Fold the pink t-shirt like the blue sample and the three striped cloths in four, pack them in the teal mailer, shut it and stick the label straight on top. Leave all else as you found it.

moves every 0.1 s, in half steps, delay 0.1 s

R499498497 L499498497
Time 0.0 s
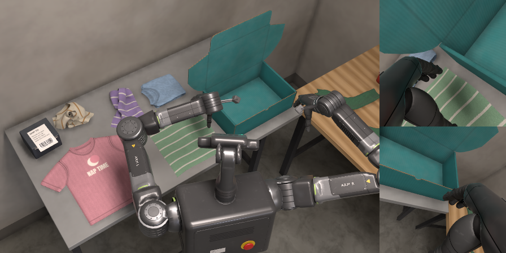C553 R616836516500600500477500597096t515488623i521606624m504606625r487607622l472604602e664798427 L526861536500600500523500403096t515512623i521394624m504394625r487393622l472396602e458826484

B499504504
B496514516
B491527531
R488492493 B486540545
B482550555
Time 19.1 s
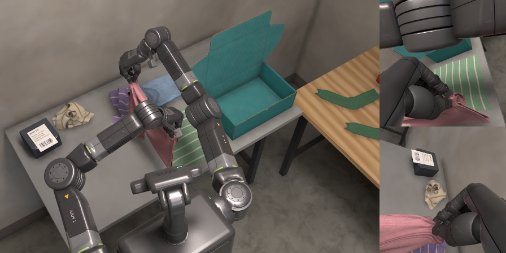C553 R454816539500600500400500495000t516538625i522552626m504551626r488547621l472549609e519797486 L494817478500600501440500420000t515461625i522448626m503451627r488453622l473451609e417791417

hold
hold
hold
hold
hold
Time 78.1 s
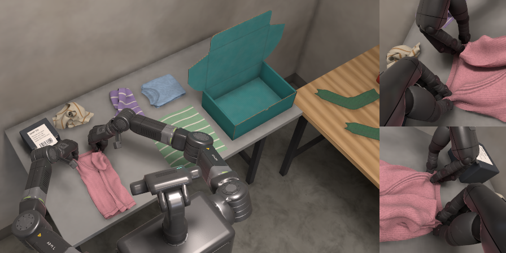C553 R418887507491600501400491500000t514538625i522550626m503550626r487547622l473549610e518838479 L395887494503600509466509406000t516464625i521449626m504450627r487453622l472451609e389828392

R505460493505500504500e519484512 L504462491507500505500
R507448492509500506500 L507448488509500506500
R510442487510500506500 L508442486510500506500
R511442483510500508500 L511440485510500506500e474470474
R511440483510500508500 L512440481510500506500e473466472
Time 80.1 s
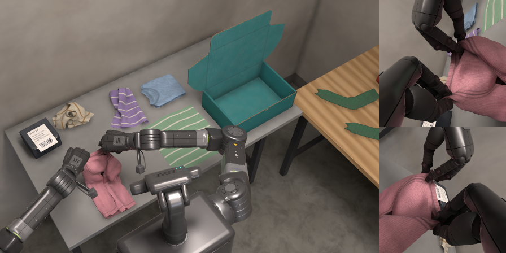C553 R435852481465586536406466492000t515538625i522551626m503550626r487547622l473549610e549836483 L412852467478586545460534415000t516463625i521448626m504450627r487453622l472451609e371820358

R506500490 L508500490
hold
R503498497
hold
hold
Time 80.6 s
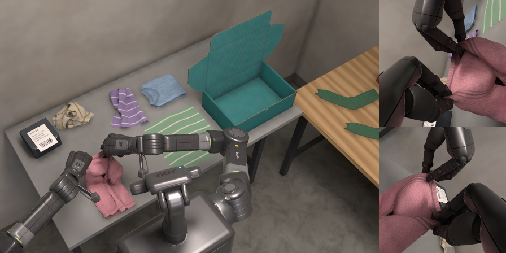C553 R436852480465586537407466491000t515538625i522551626m503550626r487547622l473549610e549837483 L413852466477586546460534415000t516463625i521448626m504450627r487453622l472451609e371820357

L502498496502500501500
hold
hold
R501498498
hold
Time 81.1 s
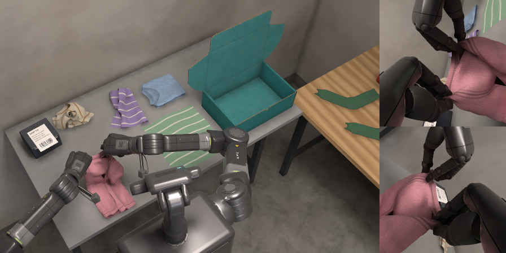C553 R436852480465586537407466491000t515538625i522551626m503550626r487547622l473549610e549836483 L413852465477586546460535415000t516463625i521448626m504450627r487453622l472451609e371821357

hold
R501498498502500501500
hold
hold
hold
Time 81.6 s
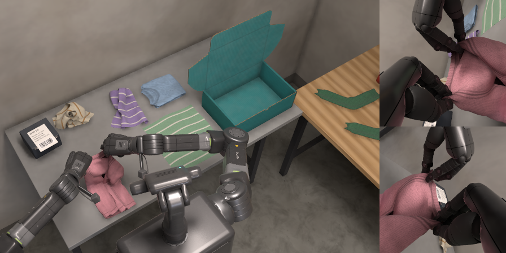C553 R436852480465585538407465491000t515538625i522551626m503550626r487547622l473549610e549837483 L413852465477586546460535415000t516463625i521448626m504450627r487453622l472451609e371821357

hold
hold
hold
hold
hold
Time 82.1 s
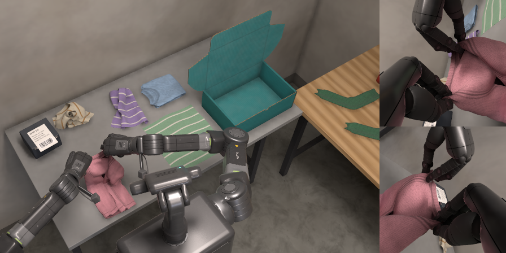C553 R436852480465585538407465491000t515538625i522551626m503550626r487547622l473549610e549837483 L413852465477586546460535415000t516463625i521448626m504450627r487453622l472451609e371821357

hold
hold
R504498495 L504498495
R508500490502500501500 L507500492501500503500
R513504484505500504500 L511502483505500504500
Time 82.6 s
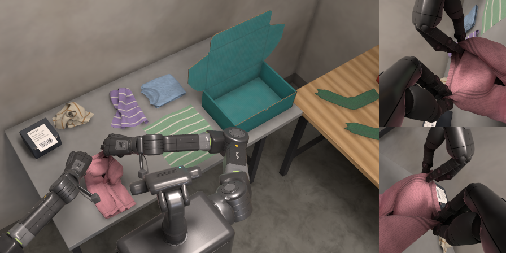C553 R436852479465585538407465491000t515538625i522551626m503550626r487547622l473549610e550837483 L414852465477585546460535415000t516463625i521448626m504450627r487453622l472451609e371821357

R518506477509500506500 L517506474509500506500
R522510468510500506500 L523510466510500506500e501520472
R527514461511500509500 L527514459511500509500
R528520457513500510500 L529520456513500510500
R528522457513500510500 L531522456513500510500
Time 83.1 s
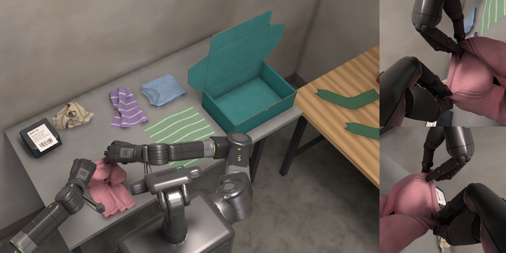C553 R441855472459579545409460488000t515538625i522551626m503550626r487547622l473549610e555843479 L419855457472580554457540419000t516463625i521448626m504450627r487453622l472451609e372827350

R527524459513500510500 L530526458513500510500
R527528461511500509500 L527528459511500509500
R526534463511500509500 L525534460511500509500
R525536465512500507500 L526536463511500509500
R523540466512500507500 L525540465512500507500
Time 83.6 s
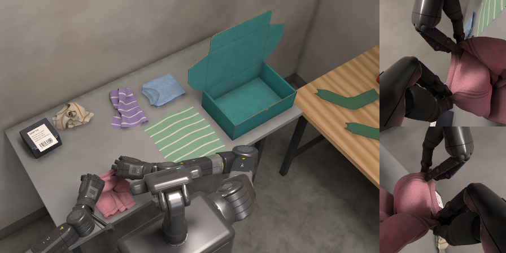C553 R447862463454571553412455483000t515538625i522551626m503550626r487547622l473549610e562853471 L425863448466571561454544423000t516463625i521448626m504450627r487453622l472451609e376837342

R522542468510500506500i495471484e531532461 L523542466510500506500
R519544469510500508500e531530461 L519544469510500508500
R520544473510500508500 L518544471510500508500
R516548476509500506500 L517546474509500506500e520528473
R514544482507500505500 L515544480507500505500e518524477
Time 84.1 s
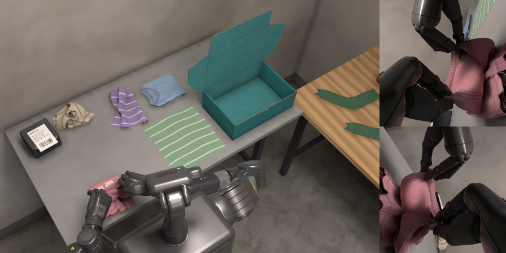C553 R451872456450564558415452480000t515538625i522551626m503550626r487547622l473549610e570860461 L429872441462564567452548427000t516463625i521448626m504450627r487453622l472451609e381846334

R511540485505500504500 L511540485505500504500
R509532489505500504500 L509532489503500503500
R506522491 L506522491
R502514496 L504514495502500501500
hold
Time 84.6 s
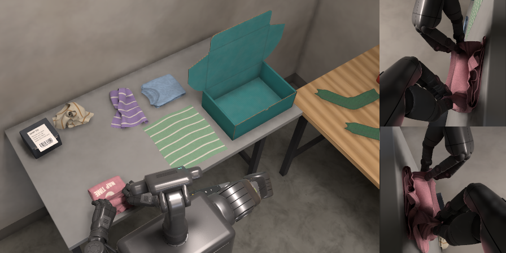C553 R453880453448560561416450478000t515538625i522551626m503550626r487547622l473549610e573864454 L431880437461561569450549428000t516463625i521448626m504450627r487453622l472451609e384850330

hold
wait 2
R502500501
L499500502
L497500503
hold
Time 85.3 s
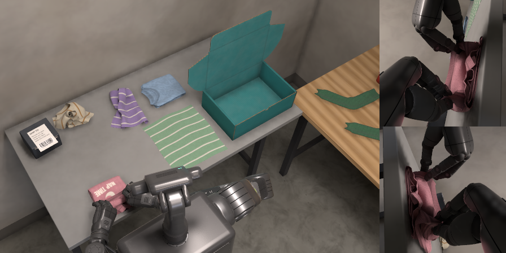C553 R454880453448560561416450478000t515538625i522551626m503550626r487547622l473549610e574864454 L431881437461561569450549429000t516463625i521448626m504450627r487453622l472451609e384851330

hold
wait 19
Rt507544474i496475487m502488493r500502500l499502500 Lt505459476i497526487m501513492r500498500l500498500
Rt503523489i498491495m501501497r500511501l498511501 Lt502478490i499506497m500500496r500492500l499491501
Rt501495498i499512500m500515499r499516501l498518501 Lt500504499i500490500m500483501r500482501l499481501
Rt501484499i499517500m501516500r500517500l500518500 Lt500515500i500484499m501485499r500480500l500479500
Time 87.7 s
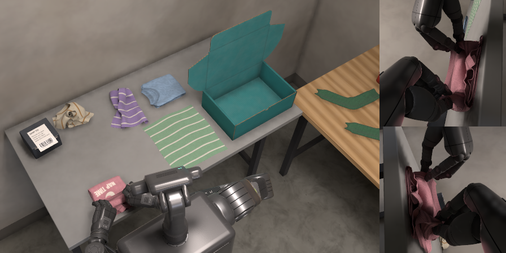C553 R454880453448560561416450478000t514541623i521554626m503555624r487556622l471559611e574864454 L431881438461560569450550429002t515460623i521443627m503444626r487444622l471442610e384850330

Rt501480500i499519499m502517500r501510499 Lt500519501i500482499m501484499l501487499
Rt500486501i500511499m501509500r501509499l501507499 Lt500513501i500490499m501492499r500493499l501494499
Rt500496501i500503500m501504501l501504499 Lt500504500i500498499m500497499
Rm500500501 Li500502500
Ri500498500r500501500 Lt500499500m500501500
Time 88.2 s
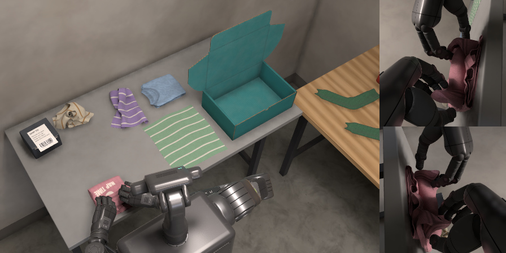C553 R454880453448560561416450478033t515523625i521571626m504571626r488571621l473572609e574864454 L431881438461560569450550429032t515477624i521430625m504430625r487430621l472428609e384850330

Rt500501500i500499500
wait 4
R498500504
hold
hold
hold
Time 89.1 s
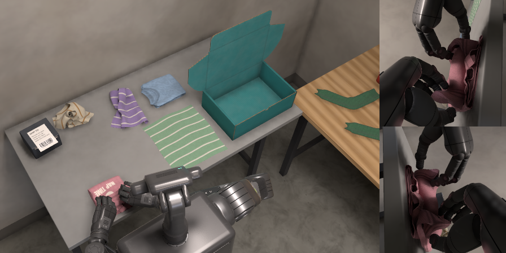C553 R453881453448560561416450478032t515523625i521570626m504570626r488571621l473573609e574864454 L431881438461560569450550429032t515477624i521430626m504430625r487430621l472428609e384850330

R503498499 L502498496
R507496494 L503496493
R513492488 L506492485
R519488484 L506488479
R521482485 L505482476
R521478491 L500478478
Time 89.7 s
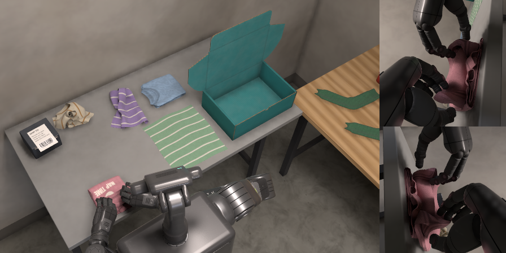C553 R457878450448560561416450478032t515523625i521570626m504570626r488571621l473573609e576863453 L432878434461560569450550429032t515477624i521430626m504430625r487430621l472428609e384849327

R514472502496498494500 L493472484494502498500
R511468511492494488500 L486468492486506497500
R508462516486492481500 L483464500477510493500
R508462518481490477500 L482462501472512489500
R507460520476488473500 L482460501469512487500
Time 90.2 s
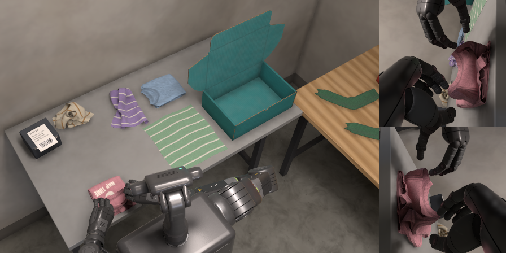C553 R460871452453570553412458478032t515523625i521570626m504570626r488571621l473573609e576854463 L430871431467570563448542426032t515477624i521430626m504430625r487430621l472428609e378838327

R506460522475488470500 L480460501465512486500
R504462521473488470500 L482462501463510485500
R504466523473490470500 L481466503463510485500
R504470523475492472500 L481472505465508486500
R501472524476492475500 L479472509467506485500
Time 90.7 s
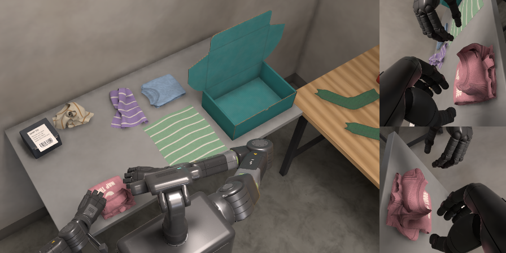C553 R461864456466587535407473476032t515523625i521570626m504570626r488571621l473573609e571836477 L426864431479587544445527421032t515477624i521430626m504430625r487430621l472428609e371820332

R498476527478494476500 L478474512469506485500e487444527
R493476532478494476500e476452527 L474476515469506485500
R492478536478496476500e471458523 L472478521469504485500
R489480537478496476500e468466519 L470480525471504486500
R487482536479496478500 L472482525473504487500
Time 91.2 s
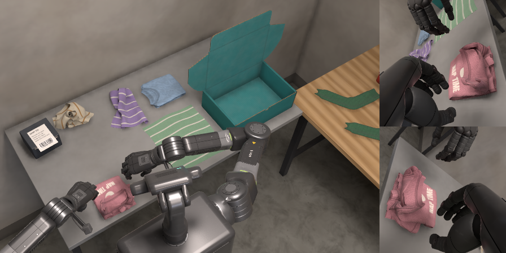C553 R461859463484597516404488476032t515523625i521570626m504570626r488571621l473573609e565825484 L420859434491597520444512418032t515477624i521430626m504430625r487430621l472428609e369809340

R487484536482496480500 L473484524474504489500
R490488530485498483500 L478488521478502491500
R492490525488498487500 L482490518483502493500
R494494515490500492500 L489492511489500495500
R497494507495500496500 L493494506493500497500
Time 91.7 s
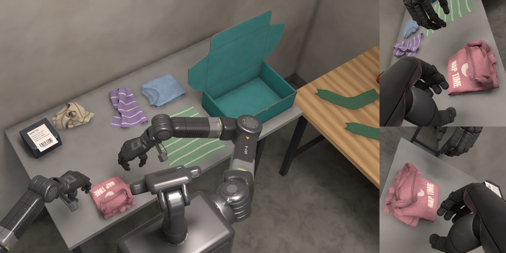C553 R459856471499600501403499474032t515523625i521570626m504570626r488571621l473573609e558822486 L414856439499600501442501418032t515477624i521430626m504430625r487430621l472428609e369807349

R499496502497500497500
hold
hold
hold
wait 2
R503498497 L503498497
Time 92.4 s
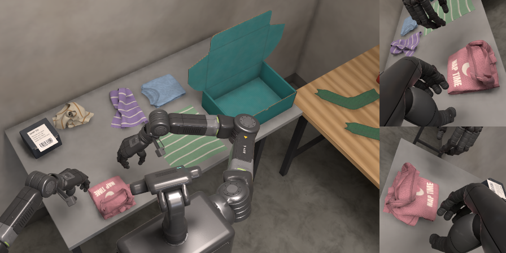C553 R458856471500600500403500474032t515523625i521570626m504570626r488571621l473573609e557822486 L413856440500600500442500418032t515477624i521430626m504430625r487430621l472428609e369807349

hold
R503498497
hold
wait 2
R497498497500498500500t500495500i500505500m500505500r500505500l500505500 L500498496
R492498493500496500500t500489500i500511500m500511500r500511500l500511500 L496496494
